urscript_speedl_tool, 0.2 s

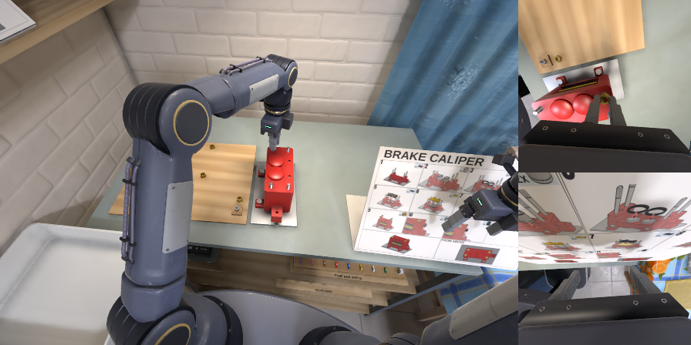R 493 495 240, -1 100 0, 100 1 -8, 92. L 47 484 516, 1 100 0, 40 0 92, 16. Base. Head 12 50. Camera 1461, 0 77 64, 100 0 0

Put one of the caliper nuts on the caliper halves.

speedl(in_tool([0.000, 0.000, 0.000, 0.00, 0.00, 0.00]), a=5) # right
rq_move(42) # right
speedl(in_tool([0.000, 0.000, 0.035, 0.00, 0.00, 0.00]), a=5) # left
rq_move(254) # left
set_base([0.000, 0.000, 0.00])
set_head([0.00, 0.00])
